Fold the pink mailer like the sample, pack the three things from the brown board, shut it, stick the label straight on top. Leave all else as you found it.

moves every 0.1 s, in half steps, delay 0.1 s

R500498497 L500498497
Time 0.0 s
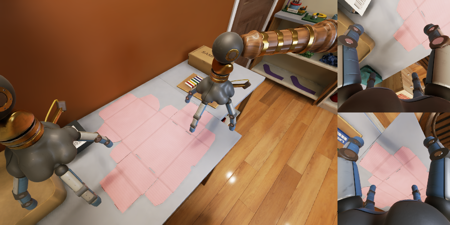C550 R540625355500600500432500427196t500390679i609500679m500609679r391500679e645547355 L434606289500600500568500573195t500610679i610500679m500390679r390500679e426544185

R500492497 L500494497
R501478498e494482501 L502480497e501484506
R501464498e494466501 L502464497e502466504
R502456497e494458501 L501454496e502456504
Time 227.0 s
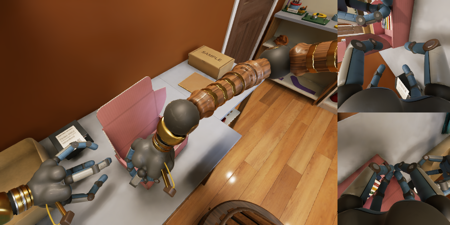C550 R473631293453587483418465546005t500490676i515500679m500514679r486501678e591574366 L438627302555553565530560426087t500554679i553500679m500447679r446500679e467581177

R500528500t500493504r499498501
R499526501t500490506
Rt500488507r497495503
Rt500486508r496494503
Rt500484509r495494504
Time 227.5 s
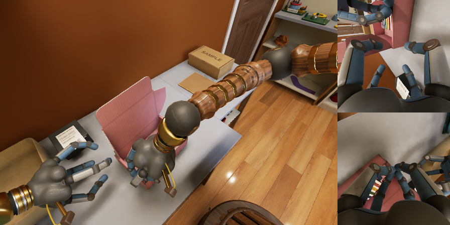C550 R474631293453586483419465546003t500493674i515501679m501515679r488503677e591575366 L438627302555553565530560426087t500554679i553500679m500447679r446500679e467581178

Rt500483509r495493504
Rt500481509r494493504 L510498505
Rt500480510r494492504 L522500512e503504500
Rt500479510r493492504 L532496517e504504499
Rt500478510r492492504 L532486517e504504496
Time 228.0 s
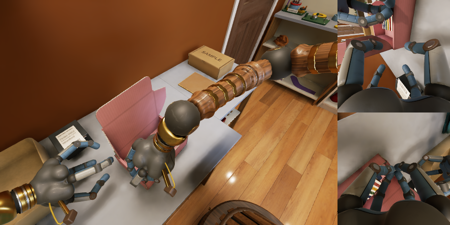C550 R473631293453586483419464546004t500492675i515500679m501515679r488502678e591575366 L441627304555553565530560426087t500554679i553500679m500447679r446500679e468582177

Rt500477511 L526476517e500500497
Rt500475511r491492505 L519470518e496496501
Rt500474512r490492505 L512474513e496494504
Rt500472512r500502499 L507486507i502499501e497496503
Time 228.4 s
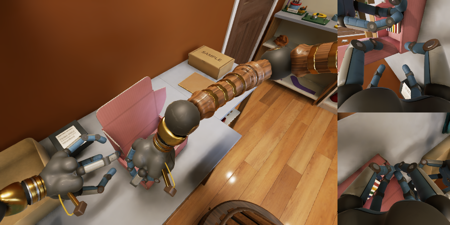C550 R473631293453586482418465546004t500492675i515500679m500515679r482496681e591575366 L446623307554553565530560426087t500554679i553501679m500447679r446500679e468582176

Rt500470513r504505498
Rt500469513r505506497
Rt500468513
Rt500467514r502501499
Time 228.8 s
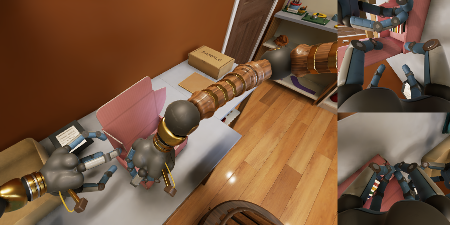C550 R473631293453586482418465546004t500492675i515500679m500515679r483499680e591575366 L447622308555553565530560426087t500554679i553500679m500447679r446500679e467581177

Rt500467514 Lt500497500i497499500m500503500r503500500
Rt500466514 L509496510t500494500i495500500m500505500r505500500
Rt500465514 L516494520i494500500m500505500r505500500
L516494520t500495500i494500500m500505500r505500500
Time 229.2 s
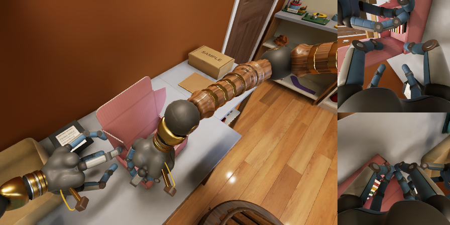C550 R473631294453586483418465546005t500491675i515500679m500515679r484500679e591575366 L448621309555553565530560426080t500550679i550500679m500450679r449500679e468581177

Rt500464514 L513496518t500495500i495499500m500505500r505500500
L512496516t500495500i495499500m500505500r505500500
Rt500463514 L511496515t500495500i495499500m500505500r505500500
L509496513t500495500i495499500m500505500r505500500
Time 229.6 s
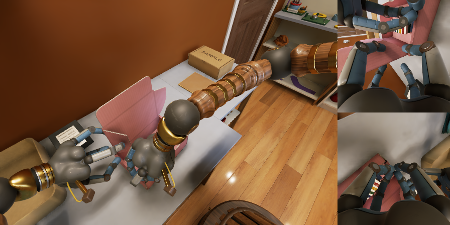C550 R473631294453586482419465546005t500490675i515500679m500515679r484500679e591575366 L451620313555553565530560426069t500543679i543501679m500455679r455500679e467582179

Rt500462514 L509496513t500495500i496499500m500505500r505500500
L509496513t500495500i496499500m500505500r505500500
L508496512t500495500i496499501m500505500r505500500
Rt500461514 L507496510t500495500i497499501m500505500r505500500e494494505
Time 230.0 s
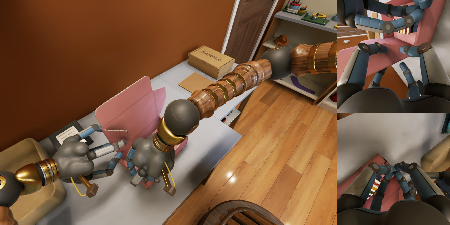C550 R473631294453586482419465546006t500490676i515500679m500515679r484500679e591575366 L452619316555553565530560426057t500537679i538501678m500461679r460500679e467582180

L507496510t500495500i496499501m500505500r505500500
L505496512t500495500i495499500m500505500r505500500
L505496512t500495500i495499500m500505500r505500500
L505494509t500495500i495499500m500505500r505500500
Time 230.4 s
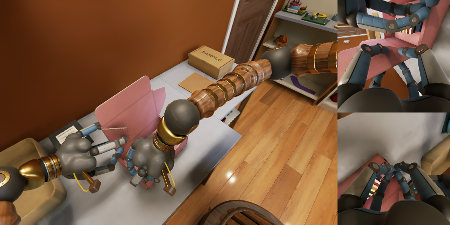C550 R473631294453586483419465546006t500490676i515500679m500515679r484500679e591575366 L453619318555553565530560426045t500531679i532501679m500467679r466500679e466581181

L504494507t500495500i495499500m500505500r505500500
L503496506t500495500i495499500m500505500r505500500
Rt500461514 L503496506t500495500i500498500m500505500r505500500
L504496507t500495500m501500500r506500500
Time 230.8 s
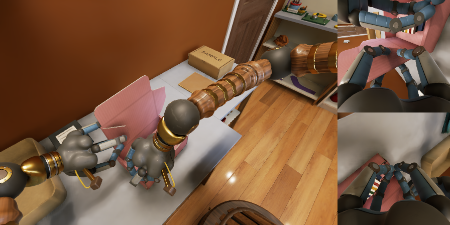C550 R473631294453586482419465546006t500489676i515500679m500515679r484500679e591575366 L454618319555553565530560426034t500525679i527502679m500472679r472500679e466581182

L504496507t500495500m501499500r506500500
L503496506t500494500r506500500
L503496506t500499500r506500500
L504496504t500500499r506500500
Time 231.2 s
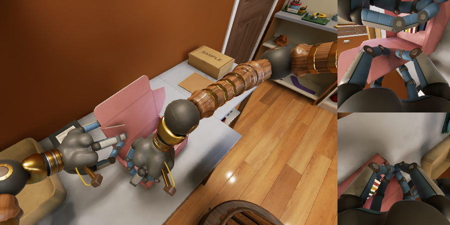C550 R473631294453586482419465546006t500489676i515500679m500515679r484500679e591575366 L454617320555553565530560426029t500521680i529500679m500472679r477500680e466581183

L504494504t500488494i486500494m500515493r515500492
L503494506t500477487i472500485m500529484r528500482
Lt500470481i463500475m500538475r537501471
L501496501t500476484i475500483m500525483r530502477
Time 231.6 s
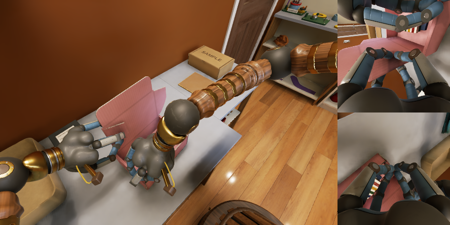C550 R473631294453586482419465546006t500489676i515500679m500515679r484500679e591575366 L455616321555553565530560425011t500514677i515501673m499484674r486498676e465580184

Rt500460514 Li481496487m503522485r529504478
Li483495488
Lr529505478
L499496499t500483489i487496491m503517489r522504484
L498500489t500494497i495499498m501506497r508502496
L497504479t500501500i501500500m500499500r499500500
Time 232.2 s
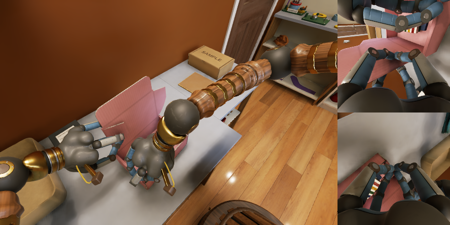C550 R473631294452586482419464546007t500489676i515500679m500515679r485500679e591575366 L455616321555553564530560425009t500514676i512503671m498485673r487498675e465580184

L497506479t500501500i501500500
L496508484t500502500i502500500m500499500r498501500
L496508487t500502499i502500499m500499499r498502499
L496506487t500508500i507499501m501494500r492503500
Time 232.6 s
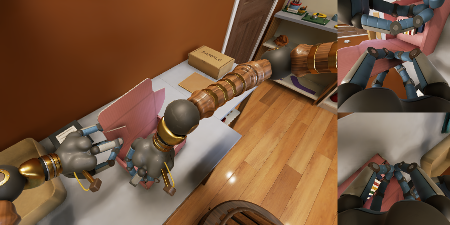C550 R473631294452586482419464546007t500489676i515500679m500515679r485500679e591575366 L454617317555553565530560426015t500516677i515504672m498482675r484496676e467582181

L496504487t500518501i520497504m502483502r483504501e499496493
L496504487t500522502i531496506m502473504r474505502e499496493
L496504487t500521502i539495505m503466503r468504501e502500493
L496504487t500514501i535496502m501481502r481501501e503502494
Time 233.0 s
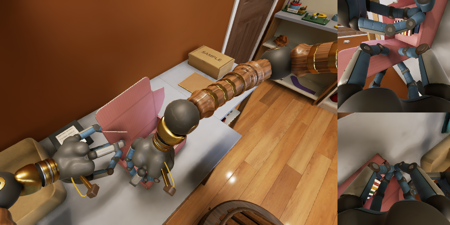C550 R473631294452586482419464546007t500489676i515500679m500515679r485500679e591575366 L453618314555553565530560426054t500535678i537502677m499462677r465500677e467581179

L495502488i526497500m500495501r494500501e502500496
L492504488500500500500i515498500m500505501e499498496
L491504487i505499501m500506501
L491504487i495500501m500504500
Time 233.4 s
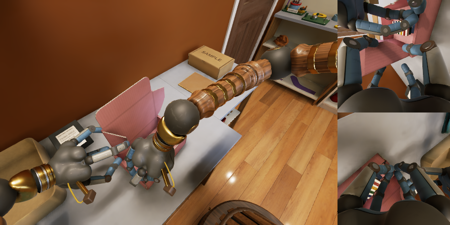C550 R473631294452586482419464546007t500489676i515500679m500515679r485500679e591575366 L451619312554553565530560426075t500546679i568498678m500451679r453501678e468582177

L492504491i489500501r501499500
L495504494i485501500
L493502493i484501500
L491500490i484501499
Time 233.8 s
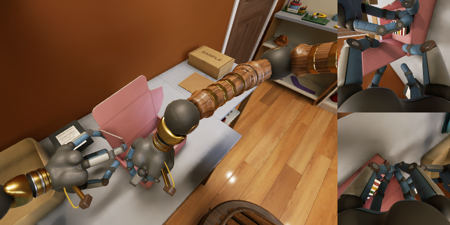C550 R473631294452586482419464546007t500489676i515500679m500515679r485500679e591575366 L450620310555553565530560426073t500546679i563499680m500453679r454500678e468582177

L489500491i483500498
L490500493i482499497
L490500493i482498497m502505499
L490500493i481497496m503507498
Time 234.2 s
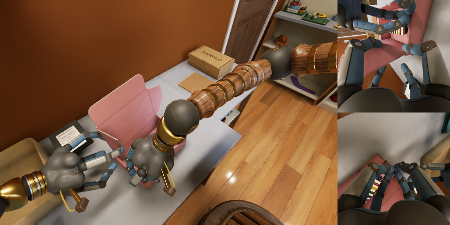C550 R473631293452586482419464546007t500489676i515500679m500515679r485500679e591575366 L448620308555553565530560426077t500546679i557503680m498449680r454500678e468582176

L490500493i481496496m504509497
L488500492i480495495m505511497
L478498482i479495495m505512497
L474498472i479494494m506513496
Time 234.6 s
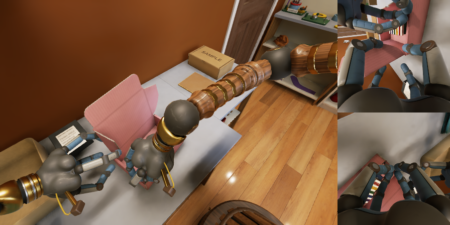C550 R473631293452586482419464546007t500489676i515500679m500515679r485500679e591575366 L446620306555553565530560426078t500546679i556503680m497448680r454500678e468581176

L481500479i478493493m507513496e496492490
Li477492493m509514496
Rt500460514 Li476492492m509514496
Li474491492m510515495
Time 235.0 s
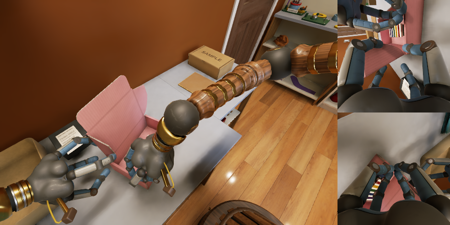C550 R473631293452586482419464546006t500489676i515500679m500515679r485500679e591575366 L443620303555553565530560426076t500546679i556503681m495450680r454500678e467580174

Li473490491m511516495
L500500500500502500500
L501500504500506500500i471489490m512517495
L505500509500508500500i471489489m513518494
L508500512500508500500i470488488m514518494
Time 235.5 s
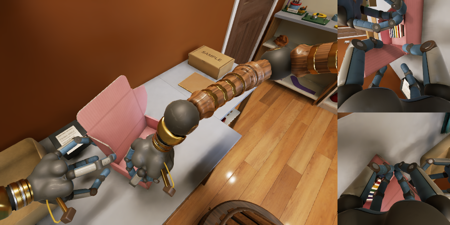C550 R473631293452586482419464546006t500489676i515500679m500515679r485500679e591575366 L443620303557553563528560425076t500546679i556504680m495451679r454500678e466579176

L511500512499510501500i469487488m515517495
L512502513499514501500i468486487m515517496
L514502515499514501500i468485487
L515502513500514500500i467485486m517516496
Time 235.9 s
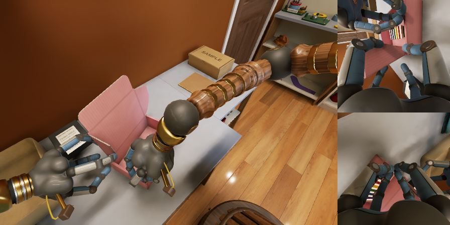C550 R473631293452586482419464546006t500489676i515500679m500515679r485500679e591575366 L444620305561553560523560424073t500546679i556504680m494454677r454500678e464578180

L515502513499514499500i466484485m518516496
L514502512497512500500i466483485m519516497
Rt500459514 Li465483485
L508502503497506500500i465482484m521517496
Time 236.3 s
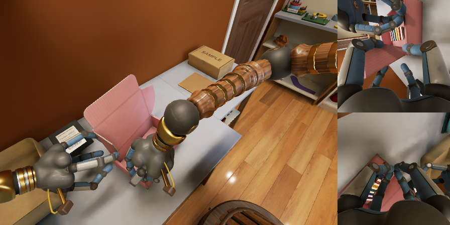C550 R473631294452586482419464546006t500489676i515500679m500515679r485500679e591575366 L446620307565552555517561422073t500546679i554504680m493453678r454500678e462576184

Li464482484
Li464481483m522518495
L507502505t500504500i467480484m523514496r496500500
Lt500510500i473479486m524507496r490500500
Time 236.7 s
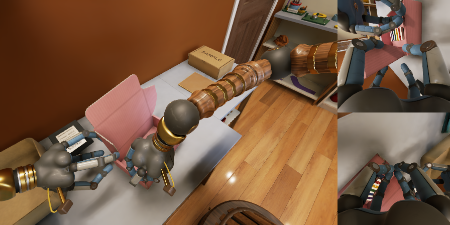C550 R473631294452586483419464546007t500489676i515500679m500515679r485500679e591575366 L446620307566553554516561422074t500546679i554504680m493452679r454500678e462576185

Lt500515500i480478488m525500497r485500500
R504530496501500499500 Lt500517500i488478490m526492497r482500500
Lt500515500i493480492m527489498r484500500
Li493484494m528488497r490500500
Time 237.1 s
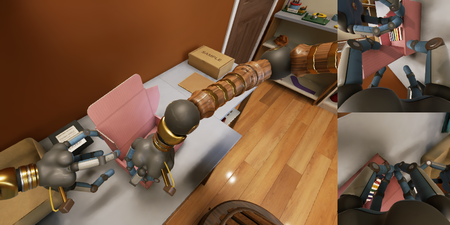C550 R473631294452586483419464546007t500489676i515500679m500515679r485500679e591575366 L447621307566553553515560421099t500563679i560495677m497444678r438500679e462576185

Rt500460514 Li493485495m526488497
Li493486496m523490497
Li493488497m519492497
Li493491498m519495497
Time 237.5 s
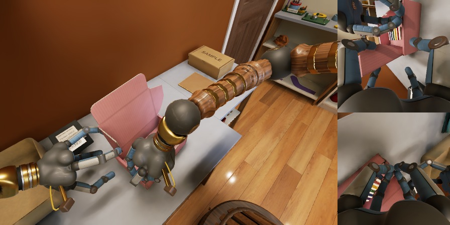C550 R473631294452586483419464546007t500489676i515500679m500515679r485500679e592575366 L447621307566554552515559421120t500570679i567489676m509431678r431500679e461576186

Li494494499m516497498
L501496499i494496500m512500499
Rt500461514 Li494497500m509501500
L502498496i494499500m506502500
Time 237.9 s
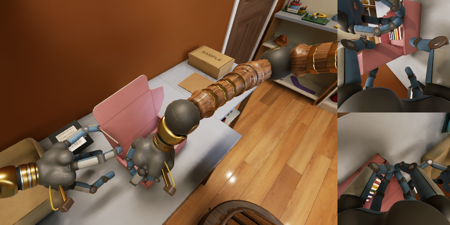C550 R473631294452586483419464546007t500489676i515500679m500515679r485500679e591575366 L447620307566554552515559421124t500570679i570488677m515427677r431500679e461575186

Li495500500m504502500
L502500496i496501501m501503500
R503530494 L502500496i497502501m500503500
Li497503501m498504500
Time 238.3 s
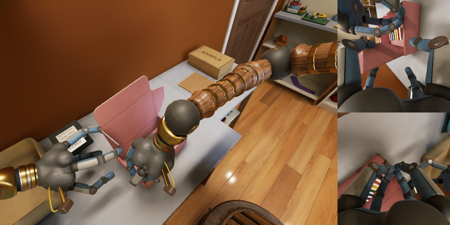C550 R473631294452586483419464546007t500489676i515500679m500515679r485500679e591575366 L447620307566553553515560421123t500570679i570490678m515427678r431500679e461576185

L502500496i499504501m496504500
Li500504500m495504500
L502500496i503507500m494503500
Li503506500m490501501
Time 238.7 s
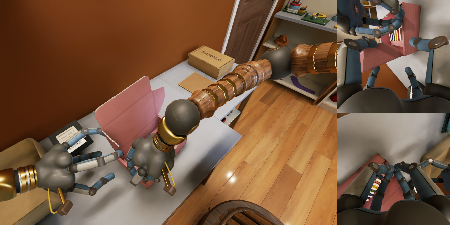C550 R473631294452586483419464546007t500489676i515500679m500515679r485500679e591575366 L447620306566553553515560421120t500570679i569494679m510431678r431500679e462576185

Rt500462514 L500500497m491499501
L502500496i499502500
hold
Li499500500
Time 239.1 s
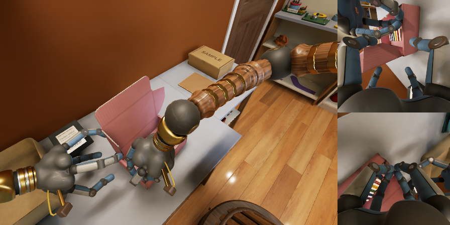C550 R473631294452586483419464546007t500489676i515500679m500515679r485500679e591575366 L447620305566553553515560421120t500570679i571500679m501430679r431500679e462576184

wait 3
R500518494t500459514i502500500m500502500r498500500e493496498 L493498490t500497500i497500500m500503500r503500500
R499506496t500452512i508500500m500508500r492500500 L485496481t500492500i492500500m500508500r508500500
R500496494500498497500t500445510i514500500m500514500r487500500 L483494478t500488500i488500500m500512500r512500500e495488491
R503492492t500451506i518500500m500518500r483500500 L487492477t500488500i488500500m500512500r512500500e493488493
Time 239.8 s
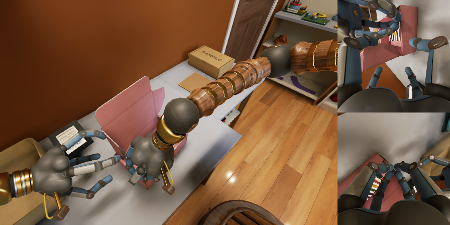C550 R472629295452586483419464546015t500483679i517500679m500517679r483500679e590573367 L445620303566553553515560421115t500567679i567500679m500433679r433500679e462576183

R509488492t500454502i519500500m500521500r481500500 L488490475t500488500i488500500m500513500r512500500e496492493
R516486488500498500500t500462498i519500500m499526500r480500500 L491490476t500488500i488500500m500513500r512500500e496494493
R523482481t500471496i519500500m500525500r480500500 L494488476t500488500i488500500m500513500r512500500
R531476477t500485495i516500500m500516500r484500500 L503486470t500488500i488500500m500513499r512500500
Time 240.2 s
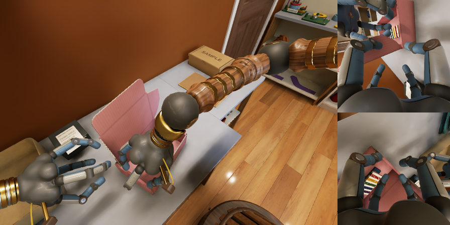C550 R473625293454587482418465545082t500437682i537500679m500539678r463500679e589571368 L442619298566553553515560421084t500551679i553500679m500448679r448500679e461574179

R542460475500498503500t500509498i511500500m500507500 L522480456t500488500i488500500m500513499r512500500
R555450482498494504500t500520500m500501501r495500500 L542476442499498501500t500488500i487500500m500513500r512500500e528510436
R563458513495482507500t500520501e562484538 L560480447494492505500t500488500i487500500m500512500r512500500e536514426
R567474550493472510500t500512500e601480554 L571486462491490508500t500487500i487500500m500512500r512500500e541516432
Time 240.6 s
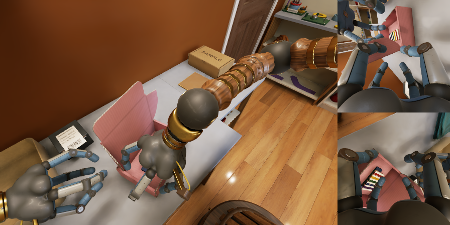C550 R481617288452586481418464543101t500434679i553500679m500554678r447500679e593571370 L445615288565554553515560421054t500536679i539500679m500463679r462500679e465576169

R569482569490468512500e622478553 L575488472490490509500t500487500i487500500m500513500r512500500e541516441
R569484575488468514500e624472549 L573490476490488509500t500487500i487500500m500513500r513500500e539512445
R565486573490468512500e617470539 L570492476491488508500t500494500i487500500m500512500r513500500e536510451
R561488575490470512500e608470529 L569492480491488508500t500494499i493500499m500507499r506500499e533506459
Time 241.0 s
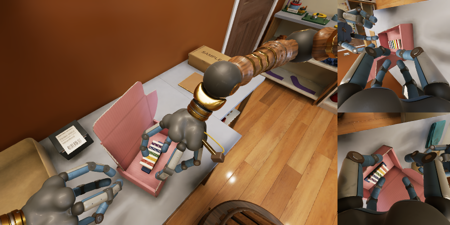C550 R496612300450580465413458527089t500446679i554500679m500554679r447500679e618567381 L461612281556562555519555419024t500521679i524500680m500477680r475500679e475579153

R556492579488474511500 L565494491490488507500i494500499m500505499r506500499
R553498584490478509500 L562496503490486507500t500494497i494500496m500506496r506500496
R546502591490482509500 L557498515493484507500t500499500i498500500m500501500r502500500
R540506594490486509500 L556500525494484505500t500498499i495500498m500504498r504500498
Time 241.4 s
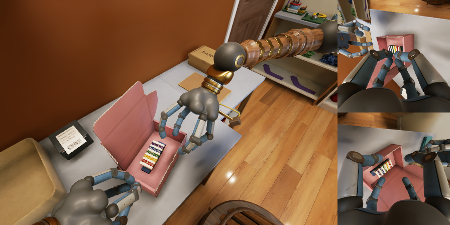C550 R508610317452572450414452513088t500446679i554500679m500554679r447500679e641562385 L474611279546569556524551417009t500514678i515500679m500485678r484500678e482581145

R536512595490490509500 L551502538493484504500t500495498i491500496m500509496r508500496
R530516597490494509500e545520481 L549504547493484504500t500501501i501500501m500499501r500500501
R527520600491498508500e533518483 L546506553494484503500
R523520601493500507500e520520484 L544506560494482503500i503500501
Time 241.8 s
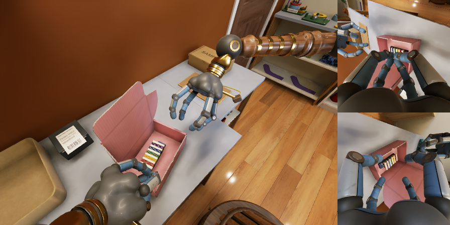C550 R516612337451564441417446510088t500446679i554500679m500554679r447500679e655565381 L485612287536574557533547418004t500512677i512500678m500488677r488500677e483584148

R517522598493500507500e505520487 L544504563496480504500
R512522595493500507500e490514493 L541504563496482504500
R498520589494500505500e472510499 L541506565494484503500
R482518584496500504500e453504508 L540508570493484504500
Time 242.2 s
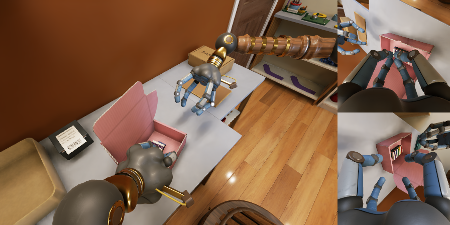C550 R520617359448557436420442514088t500446679i554500679m500554679r447500679e658569378 L494614301526577558543544421009t500515679i515500679m500486679r485500679e481589160

R466520578497500503500e436498513 L538510574493484504500
R450518573499502501500e420492516 L536508575493484504500
R436516564500502500500e407486517 L534508578493484504500
R427514556e395482515 L532508579491486502500
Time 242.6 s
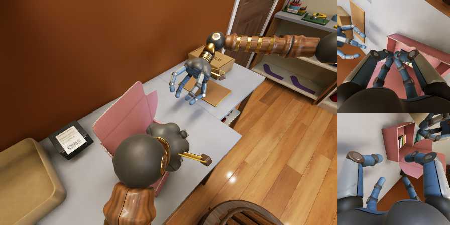C550 R513621378447553434421440516088t500446679i554500679m500554679r447500679e645569380 L502616318518581555551540424009t500515679i515500679m500486679r485500679e478593181

R420514555e385478511 L533508581491488502500
R420514552e377474505 L532510579493488504500
R421522521e390484493 L526518561494490503500
R428528484503502500500e414498484 L516526535497494503500
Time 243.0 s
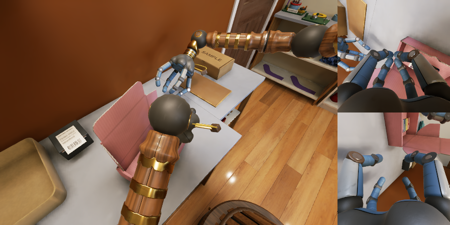C550 R497624391447552434421440516088t500446679i554500679m500554679r447500679e621565383 L509618336511586550558536427009t500515679i515500679m500486679r485500679e477593205

R454522474e448504485 L507520513
R482506484
L500500497
hold
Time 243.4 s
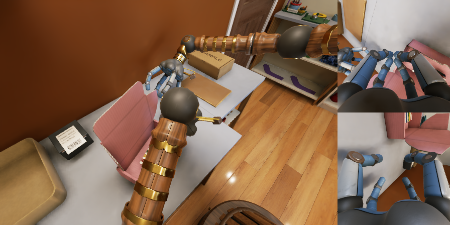C550 R486629389446553434422440516088t500446679i554500679m500554679r447500679e610565380 L511622341508587549559535428009t500515679i515500679m500486679r485500679e478594211

hold
hold
hold
R499496493 L499498496
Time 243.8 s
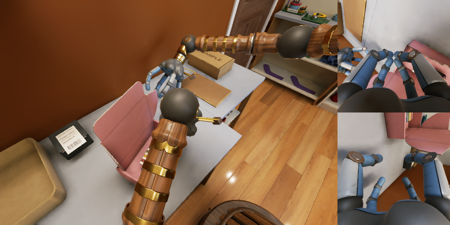C550 R486629389446553435422440516088t500446679i554500679m500554679r447500679e610565380 L511623341508587549559535428009t500515679i515500679m500486679r485500679e478594211

hold
hold
L500500497
hold
R494498497500498500500 L500500497500496500500
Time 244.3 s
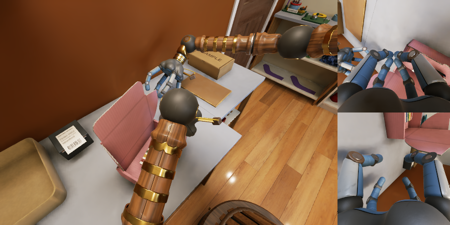C550 R486629388446553435422440516088t500446679i554500679m500554679r447500679e610565380 L510623341508587549559535428009t500515679i515500679m500486679r485500679e478594210

R478500491500488500500 L500502492500488500500
R461500484500480500500 L498506489500480500500
R453498478500478500500 L496510487500478500500
R456496470500484500500 L498524489500482500500e517516492
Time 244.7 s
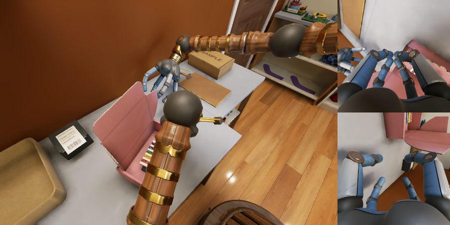C550 R482629387452553430421440510088t500446679i554500679m500554679r447500679e598562378 L510623340504587550565535433009t500515679i515500679m500486679r485500679e481596209

R463496466501488499500 L499536493500488500500
R479496471 L502534496500494500500
R488496475 L503528497
R497498481501500501500 L501526499
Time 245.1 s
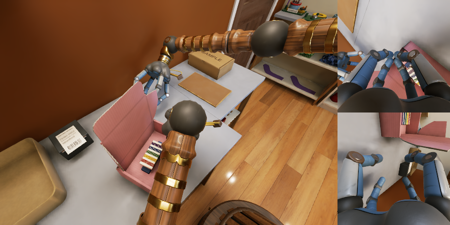C550 R473629381459553426420440502088t500446679i554500679m500554679r447500679e581558372 L510630339500587550572535440008t500513678i515500679m500486679r485500679e485600207

R495498483 L500530500t500505502
R496500490 L499530501t500508504r498503501
Lt500511506m499500500r497505502
Lt500513508r496506504
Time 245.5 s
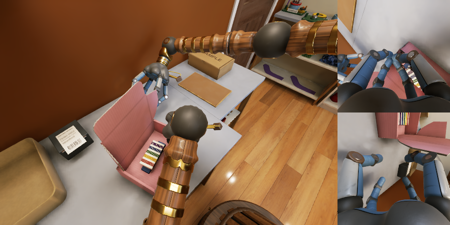C550 R472629378459553426420440502088t500446679i554500679m500554679r447500679e581559372 L510632338499586551572536440002t500507673i515499679m501485679r488496676e486601205

Lt500513507i499501499m499502499r495506503
Lt500508505i494501497m499507496r504502497
Lt500505504i490501495m499511494r510500494
R503498500 Lt500505504i489501495m499511494r510499494
